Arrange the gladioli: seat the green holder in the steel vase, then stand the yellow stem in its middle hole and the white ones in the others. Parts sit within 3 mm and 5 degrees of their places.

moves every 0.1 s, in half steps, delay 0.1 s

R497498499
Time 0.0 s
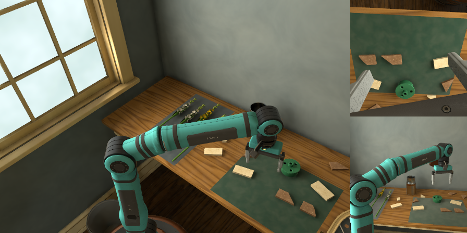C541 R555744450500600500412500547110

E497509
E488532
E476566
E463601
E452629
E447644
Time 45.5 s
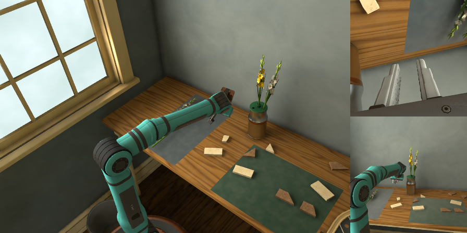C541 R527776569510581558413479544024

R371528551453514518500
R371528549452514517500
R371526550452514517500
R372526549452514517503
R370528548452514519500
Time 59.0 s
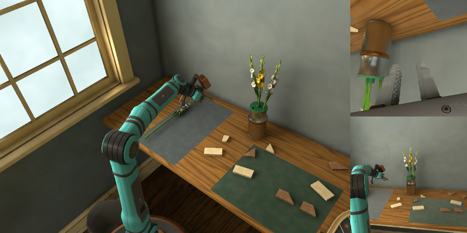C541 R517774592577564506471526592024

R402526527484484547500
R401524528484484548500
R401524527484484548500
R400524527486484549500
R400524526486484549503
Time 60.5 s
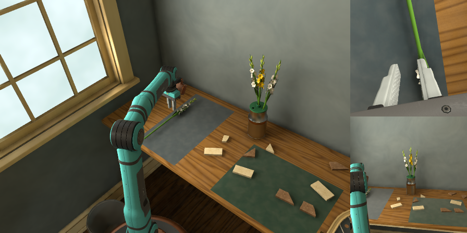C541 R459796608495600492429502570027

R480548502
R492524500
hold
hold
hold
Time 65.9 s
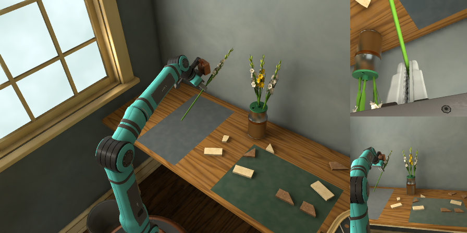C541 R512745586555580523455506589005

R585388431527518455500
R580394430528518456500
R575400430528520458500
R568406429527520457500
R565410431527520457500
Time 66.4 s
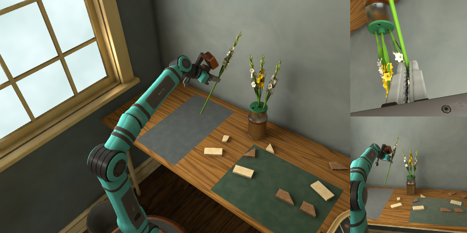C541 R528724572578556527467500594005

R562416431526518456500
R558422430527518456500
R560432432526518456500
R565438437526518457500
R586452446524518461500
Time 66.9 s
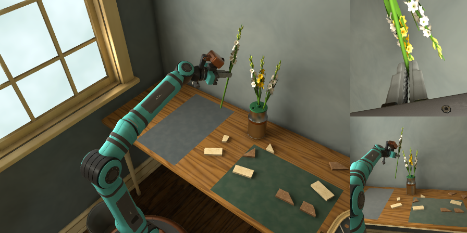C541 R541709559593527523478491597005

R610466462520516466500
R629486483513512476500
R631502500
R606518508
R576528508
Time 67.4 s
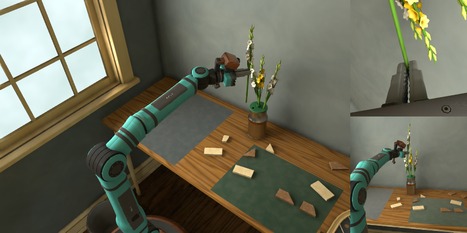C541 R563705554598507517484483597005

R540524503
hold
hold
hold
hold
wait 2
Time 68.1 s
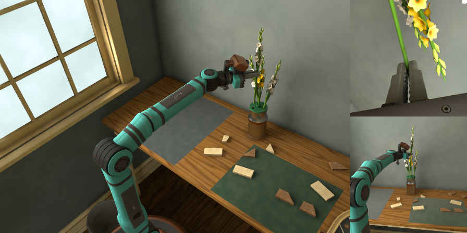C541 R570708555598507517484483597005

R496498499
R494498499
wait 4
R498512502
R497528506
R499540508
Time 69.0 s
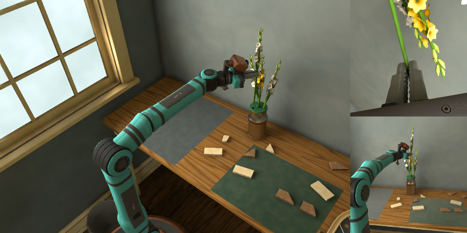C541 R570709555598507517484483597005

R499544508
R499540506
R499542506
R499550508
R500566512
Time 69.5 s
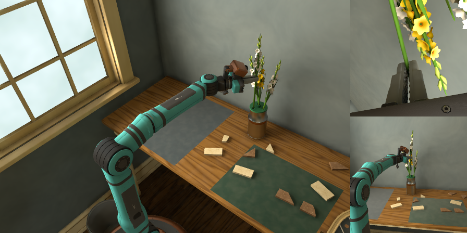C541 R570716557598507517484483597005

R501586514
R501602518
R501614518
R500618520
R500618520
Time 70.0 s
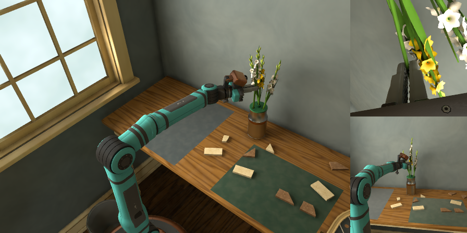C541 R571734560598506517484483597005

R500616520
R501604518
R499588514
R500564510
R499544508
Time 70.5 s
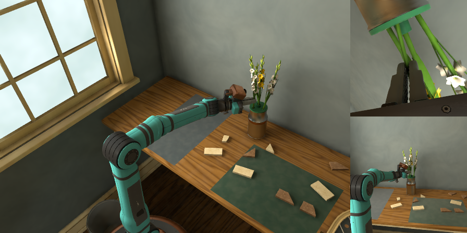C541 R571756564598506517484483597005

R499524504
hold
hold
R498498498
hold
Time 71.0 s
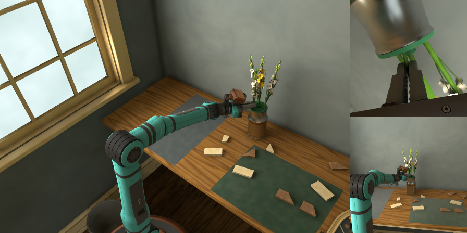C541 R571762565598507517484483597005

hold
R498498500500500500513
hold
hold
hold
R489496496
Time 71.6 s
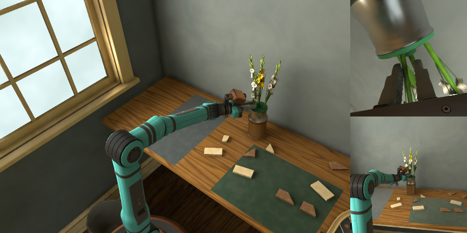C541 R571763565598507517484483597018

R470496495
R447494490500500500507
R421490486
R402484482500500500520
R387474481
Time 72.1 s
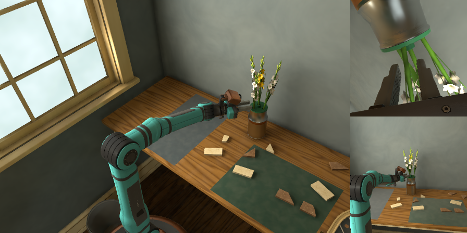C541 R563762564598507517484483597035

R384468479500500500517
R386464479
R400470482500500500508
R419474485
R445482490
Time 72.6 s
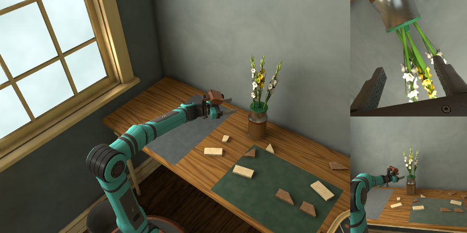C541 R542756560598506517484483597070

R469488494
hold
hold
hold
hold
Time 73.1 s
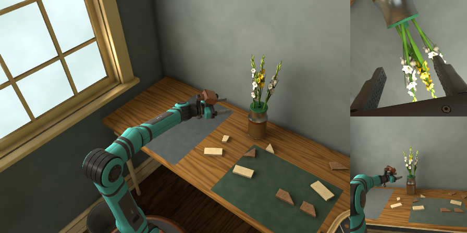C541 R537755559598507517484483597070

R498498498
hold
hold
hold
hold
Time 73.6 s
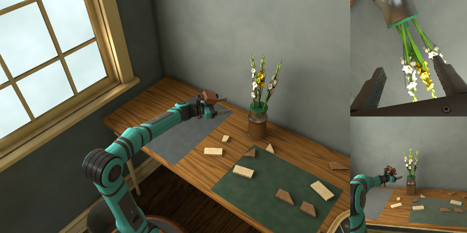C541 R537755559598507517484483597070

done
